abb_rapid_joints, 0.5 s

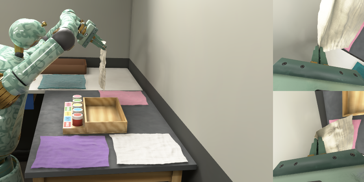R joints 153 -10 -85 78 -144 115 -41, 567 126 314, 83 0 -56, -56 0 -83, 2. L joints 142 68 -73 119 -135 108 105, 567 321 313, 82 0 -57, -57 1 -82, 2. Torso joints 113. Base. Camera 417 -1481 585, 19 94 -29, 98 -18 6
T_ROB_R: MoveAbsJ [152.6,-9.8,-85.4,78.1,-144.1,114.9,-41.5], vmax, fine, tool0;
T_ROB_R: g_MoveTo 2.4;
T_ROB_L: MoveAbsJ [142.2,68.3,-73.0,119.1,-135.4,108.2,104.5], vmax, fine, tool0;
T_ROB_L: g_MoveTo 2.4;
Set_torso [112.9];
Set_base [0.0,0.0,0.0];

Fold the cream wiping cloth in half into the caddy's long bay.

T_ROB_R: MoveAbsJ [152.3,-6.5,-85.6,81.8,-144.0,114.8,-41.0], vmax, fine, tool0;
T_ROB_R: g_MoveTo 1.6;
T_ROB_L: MoveAbsJ [142.0,65.5,-73.2,119.3,-136.8,109.1,106.9], vmax, fine, tool0;
T_ROB_L: g_MoveTo 0.0;
